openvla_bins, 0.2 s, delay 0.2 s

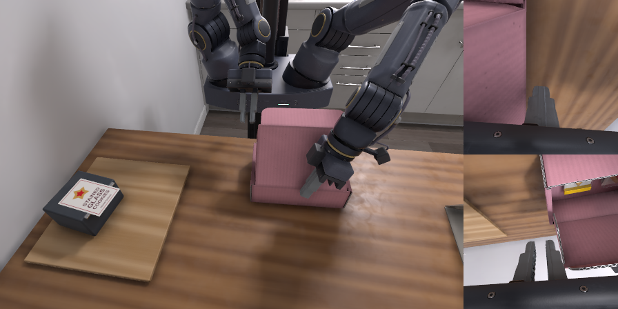R 40 -93 643, -7 99 -7, 98 6 -19, 13. L 169 83 571, -35 74 57, -12 57 -81, 0. Base. Camera 563, -4 -69 -72

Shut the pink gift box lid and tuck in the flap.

129 103 111 150 124 124 123 128 128 128 128 128 128 0 128 128 128
